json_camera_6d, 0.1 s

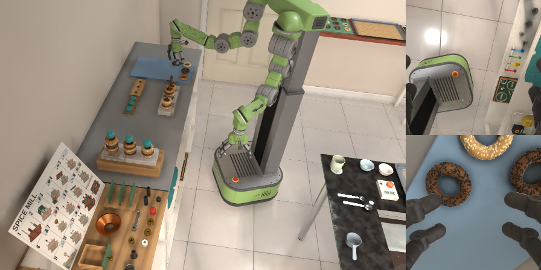R -182 -491 2291, -7 72 69, 53 61 -59, 62, tips 18 -39 140, 18 39 140, -18 39 140, -18 -39 140. L 160 92 1716, -7 71 70, -100 -4 -6, 126, tips 18 74 147, 18 -74 147, -18 -74 147, -18 74 147. Base. Camera 1311, 7 -72 -70
{"right": {"position": [-0.182, -0.491, 2.291], "rotation": [0.848, -0.322, 0.422, 0.526, 0.614, -0.588], "gripper": 0.062, "thumb": [0.018, -0.039, 0.140], "index": [0.018, 0.039, 0.140], "middle": [-0.018, 0.039, 0.140], "ring": [-0.018, -0.039, 0.140]}, "left": {"position": [0.160, 0.092, 1.716], "rotation": [0.019, 0.699, -0.715, -0.998, -0.035, -0.061], "gripper": 0.126, "thumb": [0.018, 0.074, 0.147], "index": [0.018, -0.074, 0.147], "middle": [-0.018, -0.074, 0.147], "ring": [-0.018, 0.074, 0.147]}, "base": [0.000, 0.000, 0.000]}

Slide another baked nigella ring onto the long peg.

{"right": {"position": [-0.182, -0.503, 2.325], "rotation": [0.861, -0.312, 0.402, 0.504, 0.627, -0.594], "gripper": 0.062, "thumb": [0.018, -0.039, 0.140], "index": [0.018, 0.039, 0.140], "middle": [-0.018, 0.039, 0.140], "ring": [-0.018, -0.039, 0.140]}, "left": {"position": [0.160, 0.092, 1.716], "rotation": [0.019, 0.699, -0.714, -0.998, -0.035, -0.061], "gripper": 0.126, "thumb": [0.018, 0.074, 0.147], "index": [0.018, -0.074, 0.147], "middle": [-0.018, -0.074, 0.147], "ring": [-0.018, 0.074, 0.147]}, "base": [0.000, 0.000, 0.000]}
